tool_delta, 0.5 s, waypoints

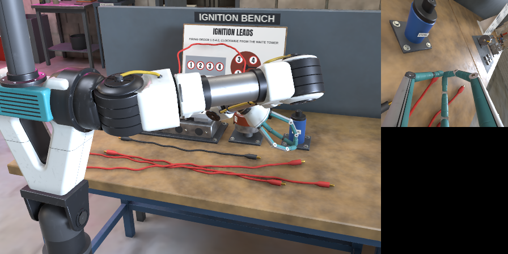R 315 628 1140, 75 66 -4, 24 -33 -91, 0, tips 0 -9 197, 2 0 195, -6 4 196. Base. Camera 699, -2 43 90, 100 4 0

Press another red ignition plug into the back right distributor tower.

R517501481503488511500t500502503i500501505m501499503 B500500500
